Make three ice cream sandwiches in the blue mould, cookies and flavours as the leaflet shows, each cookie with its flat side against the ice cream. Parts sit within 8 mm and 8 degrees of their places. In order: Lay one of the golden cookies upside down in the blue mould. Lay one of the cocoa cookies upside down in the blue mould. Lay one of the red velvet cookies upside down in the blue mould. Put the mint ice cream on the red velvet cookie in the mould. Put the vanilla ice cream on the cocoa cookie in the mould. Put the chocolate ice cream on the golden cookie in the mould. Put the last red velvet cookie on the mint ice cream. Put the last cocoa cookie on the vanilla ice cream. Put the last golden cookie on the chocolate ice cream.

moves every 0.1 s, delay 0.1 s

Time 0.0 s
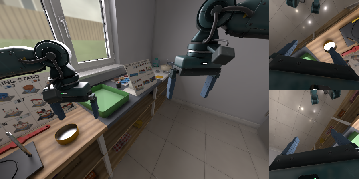C528 R543543315500600500400500494110e606501275 L450563310500600499400500493110e385520274 E496528

hold
R500498500 L500498500
R500494500e500494500 L500494500e500494500
R500488500e500487500 L500488500e500487500
R500483500e500482500 L500483500e500482500
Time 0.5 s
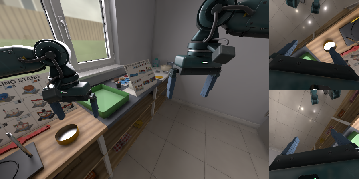C528 R543543315500600500400500494110e606501275 L450563310500600499400500493110e385520274 E496528

R500479500e500480500 L500479500e500480500
R500474500e499478500 L500474500e501478500
R500476500e499479500 L500476500e501478500
R500479500e500480500 L500479500e500480500
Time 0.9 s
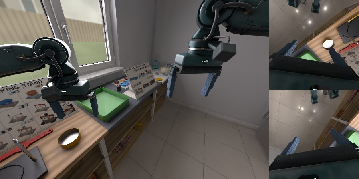C528 R543541315500600500400500494110e606502275 L450561310500600499400500493110e385521274 E496528

R500481500e500480500 L500481500e500480500
R500480500e500480500 L500480500e500480500
R500481500e500480500 L500481500e500481500
R500481500e500480500 L500481500e500481500
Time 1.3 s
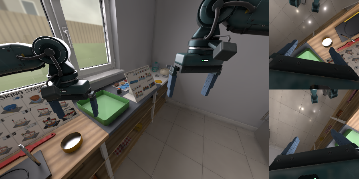C528 R543541315500600500400500494110e606501275 L450561310500600499400500493110e385519274 E496528

R500480500e500480500 L500480500e500480500
R500479500e500480500 L500479500e500480500
R500480500e500480500 L500480500e500480500
R500481500e500480500 L500481500e500480500
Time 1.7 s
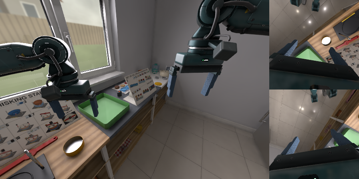C528 R543541315500600500400500494110e606502275 L450561310500600499400500493110e385520274 E496528

R500480500e500480500 L500480500e500480500
R500480500e500480500 L500480500e500480500
R500481500e500481500 L500481500e500480500
R500482500e500481500 L500482500e500481500
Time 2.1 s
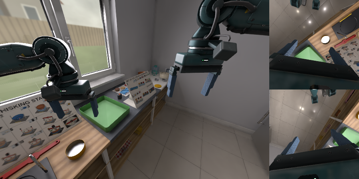C528 R543541315500600500400500494110e606502275 L450561310500600499400500493110e385520274 E496528

R500484500e501482500 L500484500e499482500
R500488500e502484501 L500488500e499484500
R500494500e501491501
R500499500 L500499500
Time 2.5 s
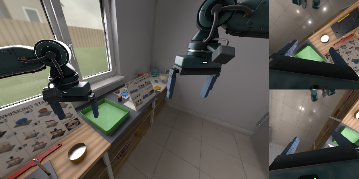C528 R543543315500600500400500494110e606502275 L450563310500600499400500493110e385520274 E496528

hold
hold
hold
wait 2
B501498501
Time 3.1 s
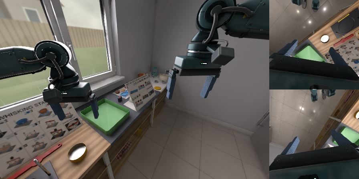C528 R543543315500600500400500494110e606502275 L450563310500600499400500493110e385520274 E496528

B503496502
B504494504
B505493505
B506491506
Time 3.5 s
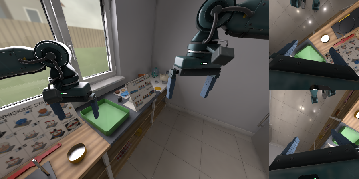C528 R543543315500600500400500494110e606502274 L450563310500600499400500493110e385520274 E496528

B508489506
B509487507
B510486509
B511484510
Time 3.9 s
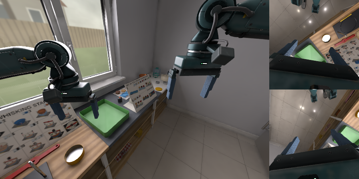C528 R543543315500600500400500494110e606502275 L450563310500600499400500493110e385520274 E496528

B512483511
B514481512
B515480513
B516478513
